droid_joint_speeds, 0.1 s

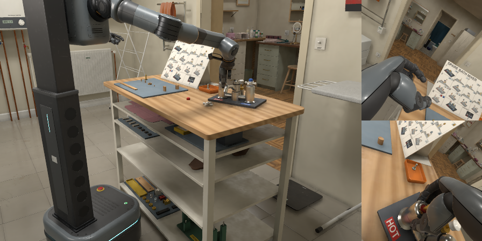R joints 9 72 -17 81 100 -51 -46, 528 -509 937, -2 0 -100, 83 56 -1, 36, tips 17 16 123, 26 70 125, 6 68 125, -13 42 56. L joints 1 72 -3 96 132 -36 11, 587 358 1109, 19 -91 -38, -98 -21 0, 19, tips 17 -22 124, 26 -71 125, 6 -44 75, -13 -40 67. Torso joints 779. Base. Camera -808 -1314 1288, 73 60 -34, 63 -78 -1

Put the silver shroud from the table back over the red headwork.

[0.02, -0.02, -0.01, -0.03, 0.00, -0.01, -0.02, 0.78, -0.005, -0.051, 0.009, 0.010, 0.032, 0.010, 0.000, 0.022, 0.006, -0.001, 0.010, 0.001, 0.00, 0.00, 0.00, 0.01, 0.00, 0.01, 0.00, 0.80, 0.000, 0.000, 0.000, 0.000, 0.000, 0.000, 0.000, 0.000, 0.000, 0.000, 0.000, 0.000, 0.000, 0.000, 0.000, 0.00]
